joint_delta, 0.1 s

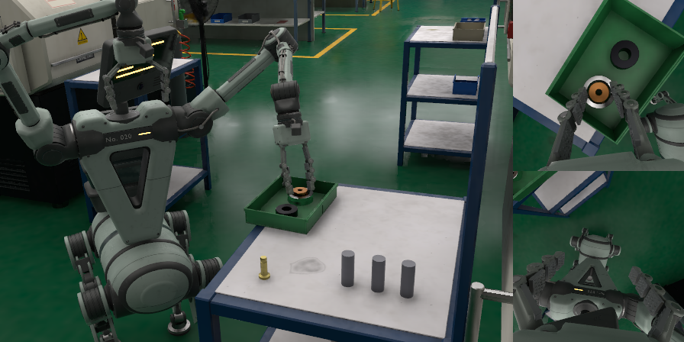R joints 154 18 -100 90 -29 102 -107, 333 6 275, 0 0 -100, 0 -100 0, 116. L joints -4 125 9 116 115 -60 26, 503 358 47, 34 -2 -94, -6 -100 0, 46. Torso joints 191. Camera 1700 -245 659, -85 35 -39, 39 92 -5

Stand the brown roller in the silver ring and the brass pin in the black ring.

L500500499500499501500508
